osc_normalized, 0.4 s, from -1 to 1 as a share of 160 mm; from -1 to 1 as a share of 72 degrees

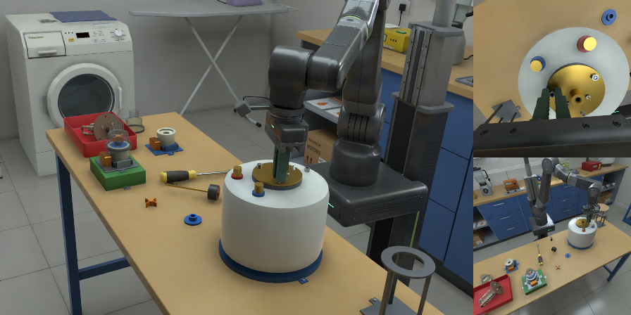R 501 306 217, 0 0 -100, -20 -98 0, 9. Camera 1012 1150 698, -40 -82 -42, -91 42 5

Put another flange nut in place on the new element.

[-0.001, 0.001, -0.002, 0.003, 0.000, -0.637, 1.00]
